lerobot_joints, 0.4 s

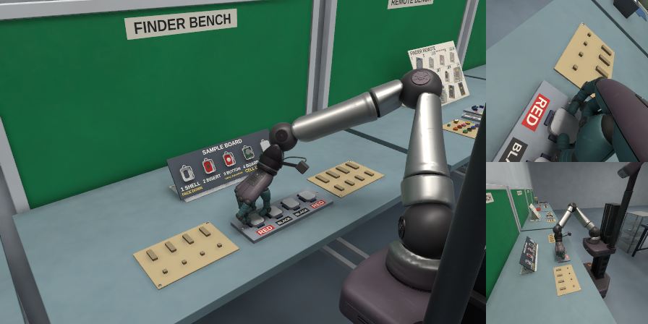R joints 47 52 78 109 -24 44 -57, 437 163 19, 0 -2 -100, -1 100 -2, 17, tips 17 24 107, 17 68 108, 6 45 64, -10 42 58, -22 41 52. Torso joints 523. Base. Camera -222 682 625, 72 -53 -46, -60 -80 -1
{"j1.pos": 47.0, "j2.pos": 51.5, "j3.pos": 77.8, "j4.pos": 109.3, "j5.pos": -23.6, "j6.pos": 44.1, "j7.pos": -57.3, "grip.pos": 18, "thumb_x.pos": 17.1, "thumb_y.pos": 23.9, "thumb_z.pos": 107.0, "index_x.pos": 17.2, "index_y.pos": 68.1, "index_z.pos": 107.7, "middle_x.pos": 6.3, "middle_y.pos": 44.6, "middle_z.pos": 64.2, "ring_x.pos": -10.3, "ring_y.pos": 41.7, "ring_z.pos": 57.7, "little_x.pos": -21.6, "little_y.pos": 40.8, "little_z.pos": 52.3, "t1.pos": 523.0, "forward.pos": 0.0, "left.pos": 0.0, "turn_left.pos": 0.0}

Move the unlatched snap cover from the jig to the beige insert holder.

{"j1.pos": 47.1, "j2.pos": 51.2, "j3.pos": 78.1, "j4.pos": 109.1, "j5.pos": -23.3, "j6.pos": 44.5, "j7.pos": -57.1, "grip.pos": 2, "thumb_x.pos": 17.4, "thumb_y.pos": 26.9, "thumb_z.pos": 105.6, "index_x.pos": 18.3, "index_y.pos": 63.7, "index_z.pos": 106.1, "middle_x.pos": 6.3, "middle_y.pos": 44.8, "middle_z.pos": 64.2, "ring_x.pos": -10.7, "ring_y.pos": 42.0, "ring_z.pos": 57.5, "little_x.pos": -21.0, "little_y.pos": 40.1, "little_z.pos": 52.7, "t1.pos": 523.0, "forward.pos": 0.0, "left.pos": 0.0, "turn_left.pos": 0.0}
